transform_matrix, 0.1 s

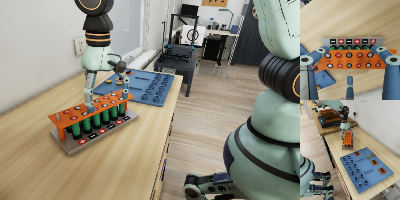R 439 141 110, 0 1 -100, 79 61 1, 114, tips 0 -65 146, 56 32 146, -56 33 147. Base. Camera 168 508 353, 28 -83 -49, -93 -35 6
matrix: -0.614 0.789 0.004 0.439 0.789 0.614 0.006 0.141 0.003 0.007 -1.000 0.110; gripper: 0.114; thumb: 0.000 -0.065 0.146; index: 0.056 0.032 0.146; middle: -0.056 0.033 0.147
base: 0.000 0.000 0.000

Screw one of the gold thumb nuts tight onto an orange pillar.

matrix: -0.641 0.767 0.003 0.442 0.767 0.641 0.006 0.135 0.003 0.007 -1.000 0.118; gripper: 0.097; thumb: 0.000 -0.054 0.146; index: 0.045 0.026 0.146; middle: -0.046 0.027 0.147
